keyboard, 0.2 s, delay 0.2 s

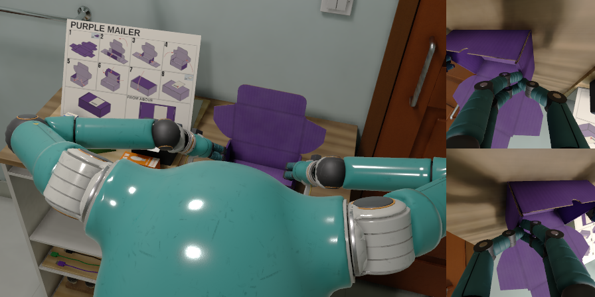R 226 911 984, -18 69 70, -96 -29 3, 0, tips 0 -3 142, 12 6 148, -12 5 148. L 20 905 1046, 54 68 49, -81 28 51, 0, tips 0 4 144, 12 -5 145, -12 -4 147. Base. Camera 995, 2 64 76, 100 -4 0

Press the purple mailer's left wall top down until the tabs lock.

R> thumb 0 5 -2 index 0 -3 -3 middle 0 -4 -3 L> thumb 0 1 -1 index 0 1 0
